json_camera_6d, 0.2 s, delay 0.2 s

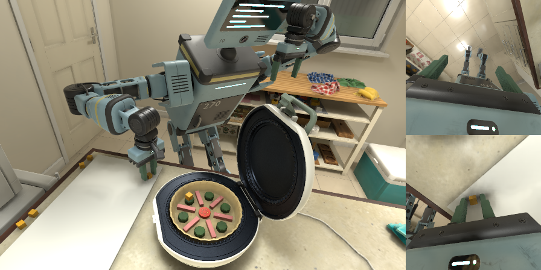R -185 133 771, -7 84 54, -62 38 -68, 30. L 314 -229 868, -7 83 55, -85 24 -48, 110. Base. Camera 571, 7 -83 -55
{"right": {"position": [-0.185, 0.133, 0.771], "rotation": [0.779, 0.379, -0.500, -0.624, 0.384, -0.681], "gripper": 0.030}, "left": {"position": [0.314, -0.229, 0.868], "rotation": [0.529, 0.496, -0.688, -0.845, 0.239, -0.478], "gripper": 0.110}, "base": [0.000, 0.000, 0.000]}

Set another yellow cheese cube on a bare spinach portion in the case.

{"right": {"position": [-0.185, 0.134, 0.772], "rotation": [0.778, 0.386, -0.496, -0.624, 0.385, -0.680], "gripper": 0.014}, "left": {"position": [0.314, -0.229, 0.868], "rotation": [0.529, 0.496, -0.688, -0.845, 0.239, -0.478], "gripper": 0.110}, "base": [0.000, 0.000, 0.000]}
